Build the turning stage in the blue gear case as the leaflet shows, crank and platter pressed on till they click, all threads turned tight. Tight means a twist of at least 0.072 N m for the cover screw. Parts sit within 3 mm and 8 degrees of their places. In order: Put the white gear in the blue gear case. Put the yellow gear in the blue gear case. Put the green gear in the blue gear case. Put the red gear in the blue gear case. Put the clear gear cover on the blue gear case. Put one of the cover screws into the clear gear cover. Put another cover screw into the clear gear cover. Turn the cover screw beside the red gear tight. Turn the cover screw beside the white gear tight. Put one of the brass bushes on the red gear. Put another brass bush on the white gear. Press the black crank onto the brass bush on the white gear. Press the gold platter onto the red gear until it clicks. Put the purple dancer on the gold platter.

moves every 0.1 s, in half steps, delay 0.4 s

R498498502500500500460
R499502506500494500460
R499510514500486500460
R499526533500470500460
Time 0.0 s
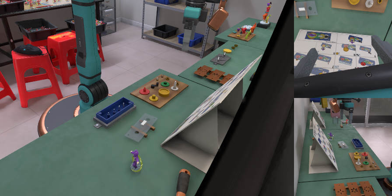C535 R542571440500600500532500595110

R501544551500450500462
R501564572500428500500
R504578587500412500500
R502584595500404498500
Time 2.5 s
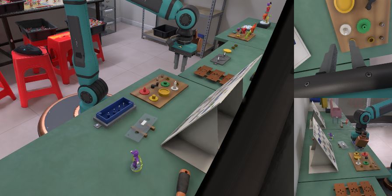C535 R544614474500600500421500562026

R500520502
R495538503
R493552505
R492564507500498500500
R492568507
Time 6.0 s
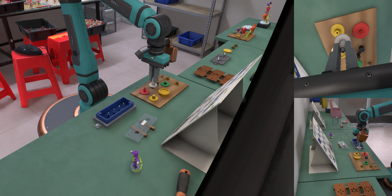C535 R515620455501600501421501561011

R422528445
R448536464
R473534482
R489524494
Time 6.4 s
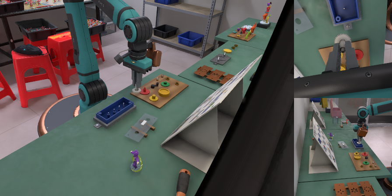C535 R495620440502600500421501561011

hold
hold
hold
R500506500
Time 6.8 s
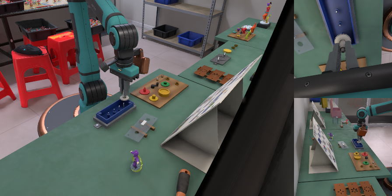C535 R484625433501600500421501561011

R500514498
R498518498
R498518500
R498520502
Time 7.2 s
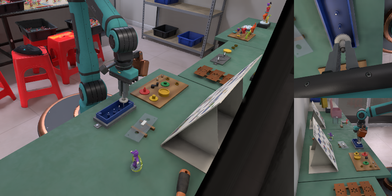C535 R484627433500600500421500561011

R500526502
R500528502
R498528502
R498518502
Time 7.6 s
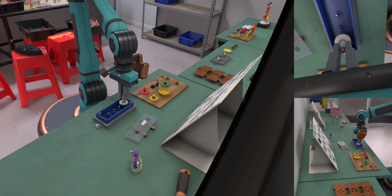C535 R484630432500600500421500561011

hold
hold
hold
R500498500500500500510
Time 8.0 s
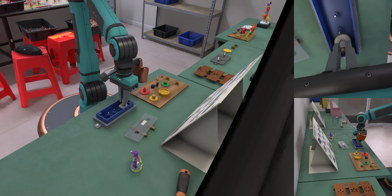C535 R484635433500600500421500561011

R500498500500500500509
hold
R498498502
hold
hold
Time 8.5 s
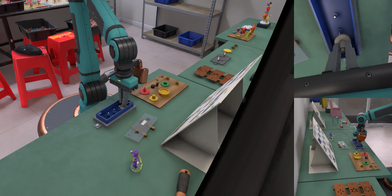C535 R484635433500600500421500561015

R498486502
R502472502500500500508
R514450509
R534436522
R565446540
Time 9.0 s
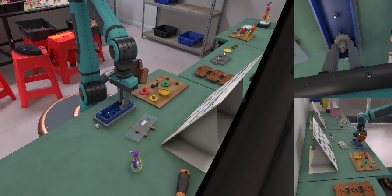C535 R484635433500600500421500561020

R594468559
R612488569500498500500
R618500572
R609512566
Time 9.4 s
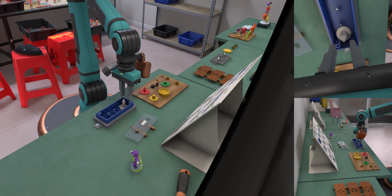C535 R488627434500600500421500561028

R592524556
R561532540
R532534523
hold
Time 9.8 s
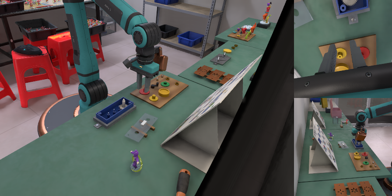C535 R506625445499600499421500561028

R503510503
R500502502
hold
hold
